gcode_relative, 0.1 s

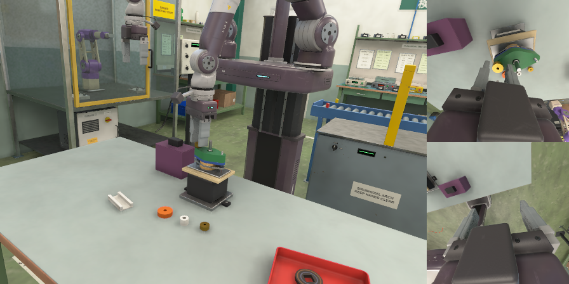R 325 -384 369, 0 -1 -100, 0 -100 1, 94. L 398 20 174, 0 0 -100, 29 96 0, 36. Base. Camera 1006 547 438, -75 -58 -31, -63 77 7

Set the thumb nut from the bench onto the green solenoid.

T2 G91 G1 X2.3 Y3.0 Z12.1 A0.1 B0.0 C2.2 S36.1
